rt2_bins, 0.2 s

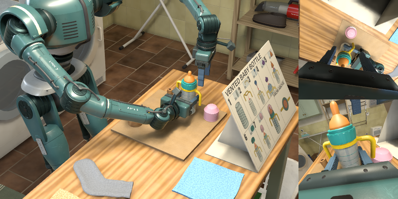R 529 129 959, 1 100 -7, 100 -1 0, 56. L 584 128 1058, -1 0 -100, 24 -97 0, 72. Base. Camera 1260 -1218 1951, -47 69 -55, 83 56 0

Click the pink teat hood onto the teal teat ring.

0 128 128 128 128 128 128 147 140 129 112 127 127 155 87 128 128 128
